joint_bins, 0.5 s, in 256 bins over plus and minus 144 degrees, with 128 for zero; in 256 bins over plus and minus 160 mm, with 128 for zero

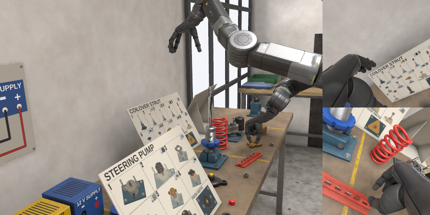R joints 59 34 -90 129 23 -104 106, 359 -103 77, 0 0 -100, 96 -29 0, 6, tips 15 32 125, 15 62 126, 7 44 74, -10 40 66, -22 39 60. L joints 105 3 -50 51 46 -101 35, 614 47 502, 0 0 -100, -100 0 0, 96, tips 15 12 123, 21 -106 124, 4 -106 125, -13 -107 122, -28 -104 102. Torso joints 320. Base. Camera 78 1254 567, 47 -85 -23, -88 -48 -5

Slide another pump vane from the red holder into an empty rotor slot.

126 126 127 127 126 127 131 17 128 128 128 128 128 128 128 128 128 128 128 128 128 128 128 128 128 128 128 128 128 128 255 128 128 128 128 128 128 128 128 128 128 128 128 128 128 128 127 128 128 128
